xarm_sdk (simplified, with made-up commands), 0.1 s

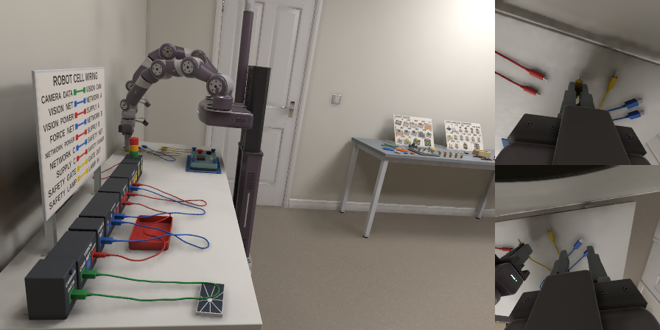R 522 -181 933, 1 0 -100, 5 -100 0, 37. L 509 -25 849, 0 0 -100, 9 -100 0, 11. Base. Camera 164 1673 1322, -17 -94 -29, -98 14 12
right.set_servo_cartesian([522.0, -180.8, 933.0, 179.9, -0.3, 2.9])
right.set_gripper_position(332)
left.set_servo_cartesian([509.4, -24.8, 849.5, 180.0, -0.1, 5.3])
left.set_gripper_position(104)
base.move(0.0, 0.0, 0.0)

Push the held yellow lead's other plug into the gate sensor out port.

right.set_servo_cartesian([523.8, -145.8, 909.7, 179.8, -0.4, 2.9])
left.set_servo_cartesian([490.3, 18.9, 856.1, 180.3, 0.4, 5.4])
left.set_gripper_position(2)
base.move(0.0, -0.2, 0.0)
